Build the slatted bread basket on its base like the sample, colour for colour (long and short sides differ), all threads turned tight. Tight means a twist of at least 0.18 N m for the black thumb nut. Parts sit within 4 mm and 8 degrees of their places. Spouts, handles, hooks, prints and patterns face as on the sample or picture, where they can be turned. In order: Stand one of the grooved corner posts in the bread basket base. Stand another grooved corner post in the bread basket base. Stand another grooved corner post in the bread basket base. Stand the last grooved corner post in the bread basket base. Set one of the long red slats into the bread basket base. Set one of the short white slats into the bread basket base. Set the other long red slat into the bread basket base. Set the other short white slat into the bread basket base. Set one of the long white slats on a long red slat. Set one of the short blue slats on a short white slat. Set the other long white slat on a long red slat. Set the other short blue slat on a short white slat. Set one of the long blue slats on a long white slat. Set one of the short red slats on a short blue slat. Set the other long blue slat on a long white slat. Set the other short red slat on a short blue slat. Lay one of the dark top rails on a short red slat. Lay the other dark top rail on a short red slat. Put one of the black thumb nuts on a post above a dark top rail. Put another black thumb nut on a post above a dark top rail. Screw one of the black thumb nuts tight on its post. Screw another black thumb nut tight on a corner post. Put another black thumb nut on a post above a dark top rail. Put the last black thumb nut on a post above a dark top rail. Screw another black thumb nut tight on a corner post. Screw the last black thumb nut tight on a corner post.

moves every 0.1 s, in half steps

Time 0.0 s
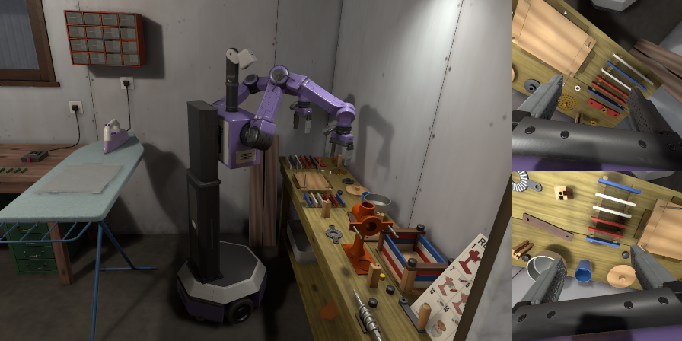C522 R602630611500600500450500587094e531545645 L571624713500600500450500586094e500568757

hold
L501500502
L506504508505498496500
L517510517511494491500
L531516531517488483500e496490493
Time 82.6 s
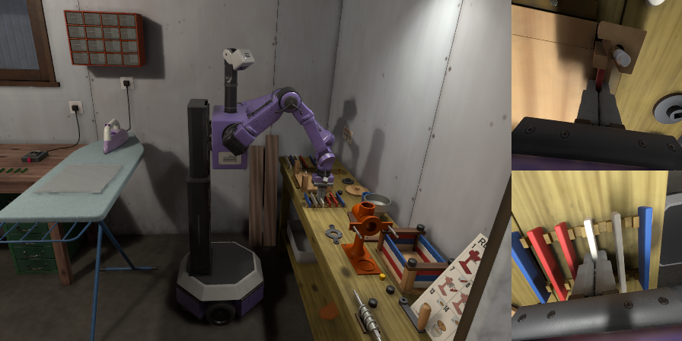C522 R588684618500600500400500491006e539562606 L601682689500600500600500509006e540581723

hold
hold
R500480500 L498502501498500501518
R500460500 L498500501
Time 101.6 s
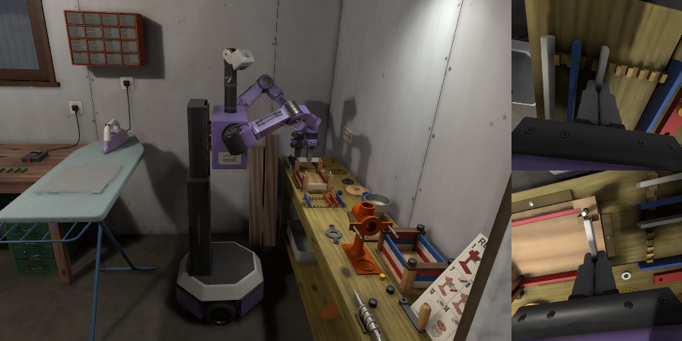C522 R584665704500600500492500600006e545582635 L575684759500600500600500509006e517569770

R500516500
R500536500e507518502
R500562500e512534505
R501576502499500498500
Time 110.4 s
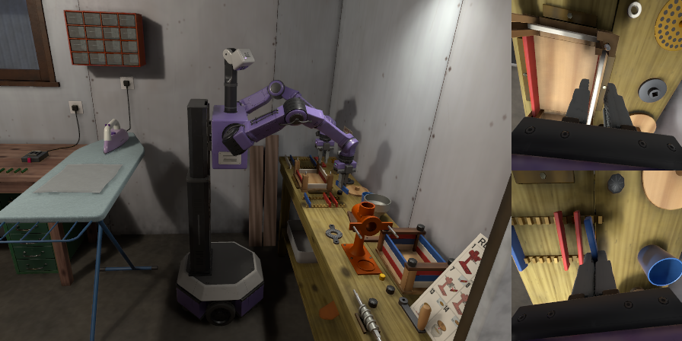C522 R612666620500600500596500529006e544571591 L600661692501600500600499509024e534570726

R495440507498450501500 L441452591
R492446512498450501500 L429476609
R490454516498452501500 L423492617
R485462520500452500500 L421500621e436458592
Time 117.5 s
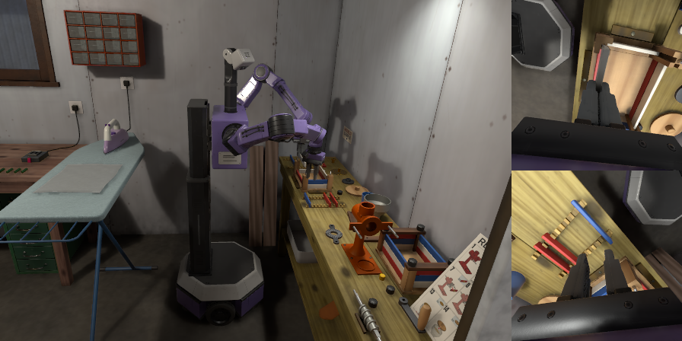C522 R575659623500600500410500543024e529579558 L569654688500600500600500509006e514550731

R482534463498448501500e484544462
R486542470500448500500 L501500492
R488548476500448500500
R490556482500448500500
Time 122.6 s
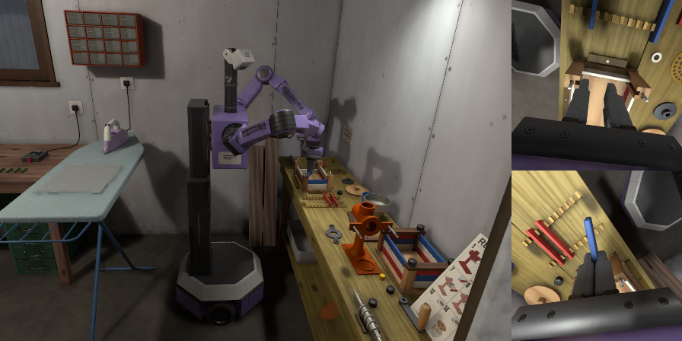C522 R574654631500600500408500539006e532575563 L579656710500600500600500510024e517554743

R515500618502550499500 L552500634
R515500618502548499500 L553500635
R515500618502548499500e540476613 L553500635
R516500619502548499500e535482614 L552502637
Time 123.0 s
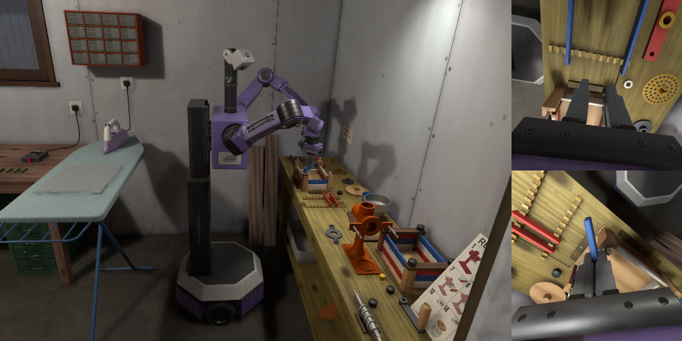C522 R576654650500600499422500563006e539569580 L587656731500600499600500510024e518559753

R516500619502550499500e530490613 L552504634
R516500619502550499500 L549518631
R515500618503550500500 L547538622
R515500618503550500500 L538566599
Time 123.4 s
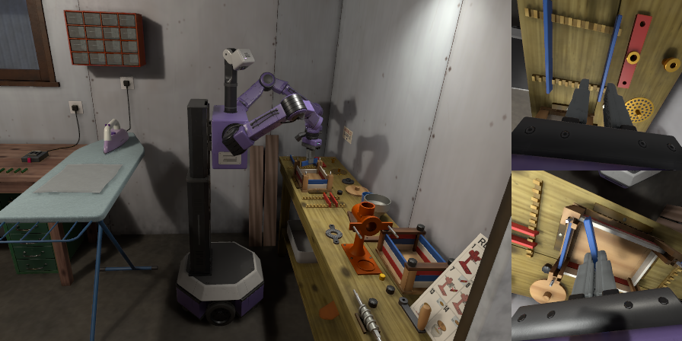C522 R579654668500600500442500581006e543568599 L595658751500600499600500510024e521566761

R517500616503550500500 L528586571
R518500618502550499500e503518615 L515588540
R517500616502548499500e501526614 L507574518
R516500612500546500500e497534609 L502546506
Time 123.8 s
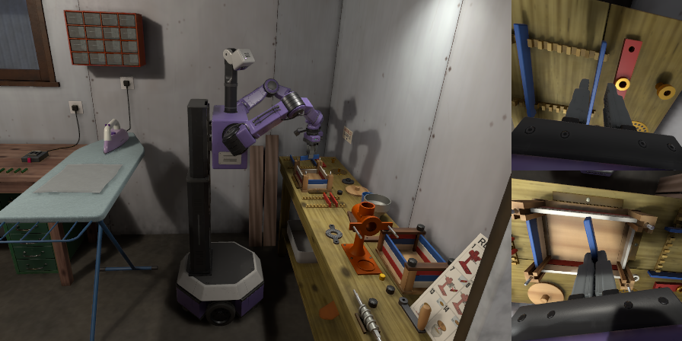C522 R582654687500600500466500594006e544570617 L599671761500600500600500510024e526575764

R515500605502544499500e494536602
R512500586502536499500
R508500566502528499500
R506500539 L499500498
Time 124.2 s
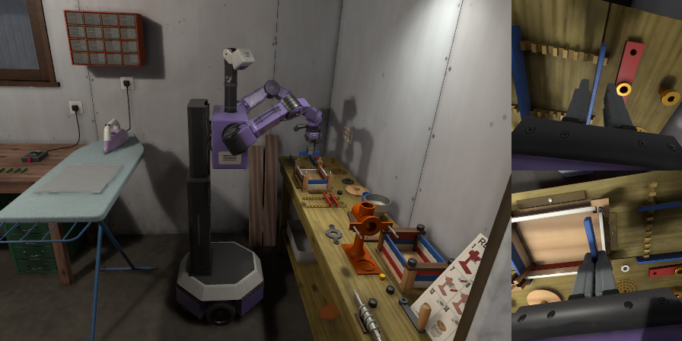C522 R583654702500600500487500599006e543575632 L599674761500600500600500510024e527576764

hold
R502500506500504500500
hold
hold
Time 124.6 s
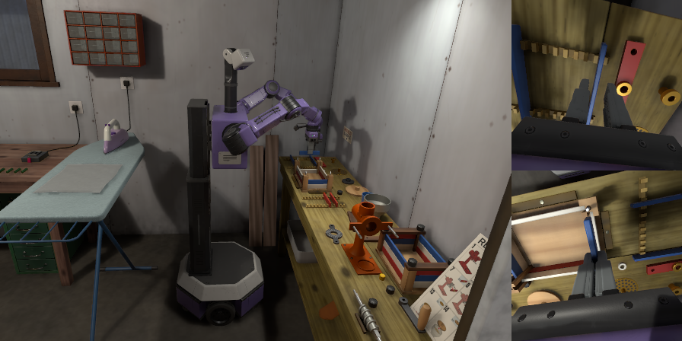C522 R584654704500600500491500600006e543576635 L599674761500600500600500510024e527576764

hold
R500512500 L499518498500502500500
R500526500 L499538498500504500500
R500538500 L499552498
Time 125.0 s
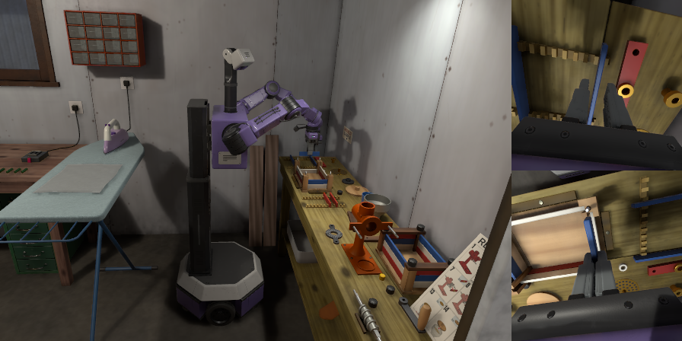C522 R584656704500600500491500600006e543577635 L598677761500600500600500508024e527577764

R500542500 L502554499e515534506
R500538500 L502542499e511526504
R499532498 L500528500500500500476
R499526498
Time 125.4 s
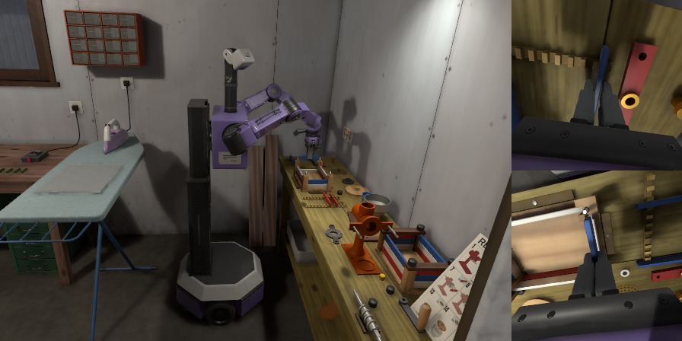C522 R584662704500600500491500600006e544580636 L599684761500600500600500508007e530581764

R499522498 L500506500
hold
hold
hold
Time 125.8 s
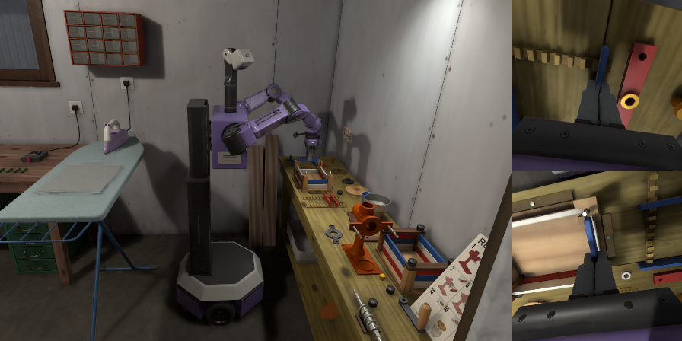C522 R584664704500600500491500600006e544581636 L599684761500600500600500508006e530581764

hold
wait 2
R503520500
R503538500
R501552502
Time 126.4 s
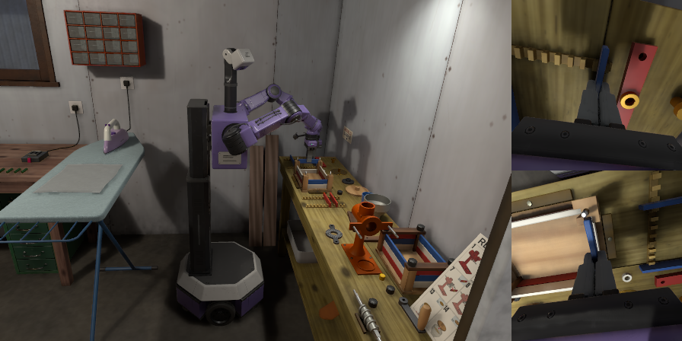C522 R584668704500600500491500600006e544582636 L599684761500600500600500509006e530582764

R501554502
R500546500
R500538500
R502524499e506514498
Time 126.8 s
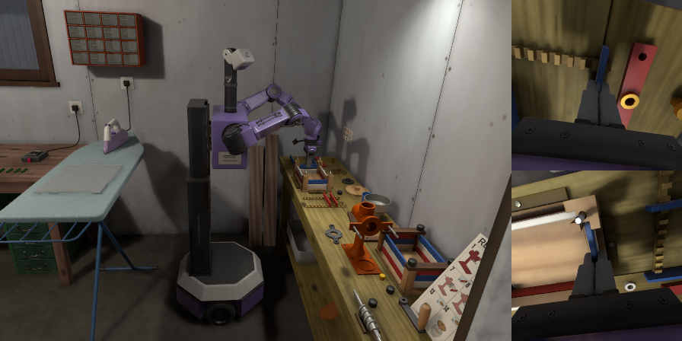C522 R584675704500600500491500600006e545585638 L599684761500600500600500509006e530581764

hold
hold
hold
hold
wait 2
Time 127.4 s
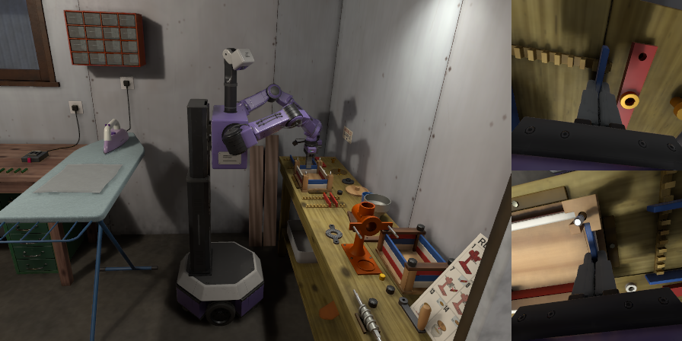C522 R584676704500600500491500600006e546587638 L599684761500600500600500509006e530582764

R501502502500500500518
hold
hold
R500500500
R500488500 L497494500
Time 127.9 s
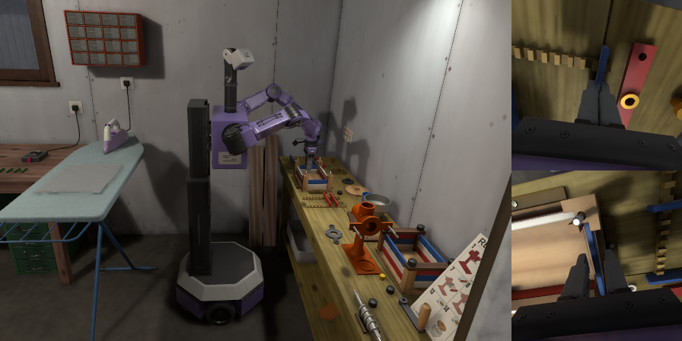C522 R584676704500600500491500600024e546587638 L599684761500600500600500509006e530582764

R500468500 L497476500
R502440499500504500500 L499444498
R501412494500512500500 L499408498
R502404480500522500500 L499380496
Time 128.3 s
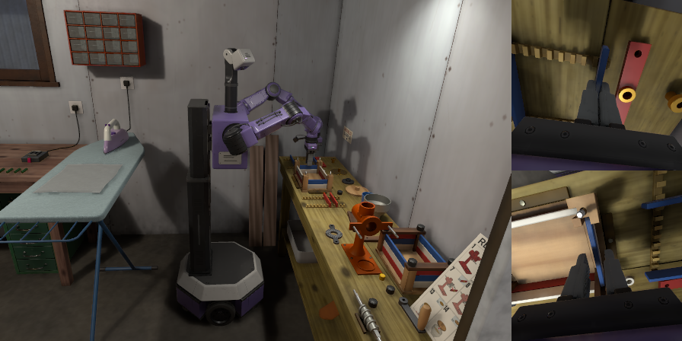C522 R584669704500600500493500600024e545583637 L599678761500600500600500508006e528578765

R506414461500534500500e488442463 L499366493
R514438436500542500500e492444447 L501374470
R521464410500548500500e496448433 L503400438
R527482389500552500500e497450424 L503432404
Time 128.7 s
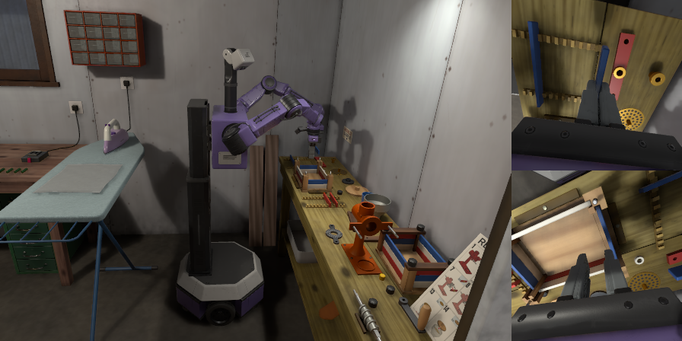C522 R586657696501600500513500599024e543573629 L599658757500600500600500508006e522569763

R529494376500554500500e496456420 L504464377
R530498371500554500500 L505484363
R531500369498554501500 L506496354
R530500368498552501500 L506500354
